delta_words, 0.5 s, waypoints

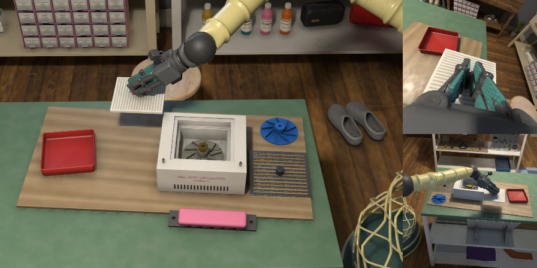R -166 1170 1373, -78 62 3, 4 0 100, 11. Base. Camera 1332, 1 70 71, 100 -2 0

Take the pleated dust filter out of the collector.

R left 22 down 81 away 17 tipaway 0 close 11 B500500500
